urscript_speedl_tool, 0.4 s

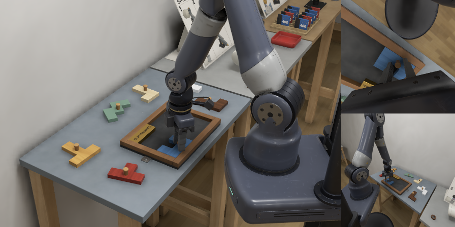R 37 848 1134, 0 100 0, 35 0 -94, 30. Base. Camera 887, 1 55 84, 100 -1 0

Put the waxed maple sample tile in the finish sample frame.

speedl(in_tool([0.003, -0.032, -0.083, 0.00, 0.00, 0.02]), a=5)
rq_move(161)
set_base([0.000, 0.000, 0.000])
